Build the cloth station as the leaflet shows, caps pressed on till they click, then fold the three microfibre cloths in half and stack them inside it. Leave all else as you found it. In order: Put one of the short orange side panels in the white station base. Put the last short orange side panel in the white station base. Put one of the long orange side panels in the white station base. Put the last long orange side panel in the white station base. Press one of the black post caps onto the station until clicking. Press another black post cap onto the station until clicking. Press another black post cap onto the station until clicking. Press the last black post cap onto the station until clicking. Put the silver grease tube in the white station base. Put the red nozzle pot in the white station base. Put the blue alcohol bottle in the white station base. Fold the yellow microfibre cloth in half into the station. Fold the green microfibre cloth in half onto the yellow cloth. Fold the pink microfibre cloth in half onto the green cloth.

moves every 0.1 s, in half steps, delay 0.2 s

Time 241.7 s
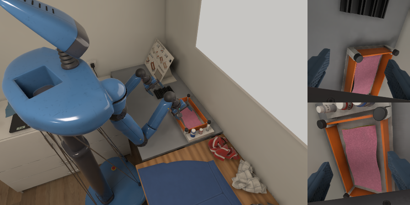C544 R544749471547587517419550471094e468750423 L498747534549585518580448529094e409743498

R490498499500500496500
R478498495503500492500
R465498490503500490500 L500498500500500498500
R457496487504500486500
R453496488506500485500
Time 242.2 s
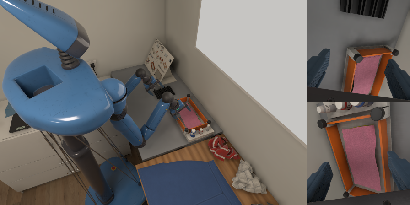C544 R541748470550585518421553471094e466750421 L498747534550585518580447529094e409743498

R453498488506500485500
R455498486506500487500
R457498487506500487500
R463498489503500488500
R473498493503500492500
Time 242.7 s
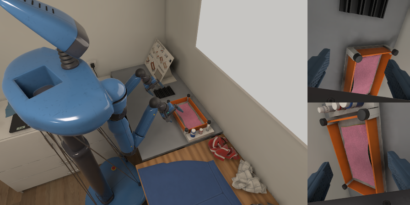C544 R528748466561576522429565474094e451753410 L498747534550585518580447529094e409744498

R488498497502500496500
R498500500500500498500 L500500500
hold
hold
hold
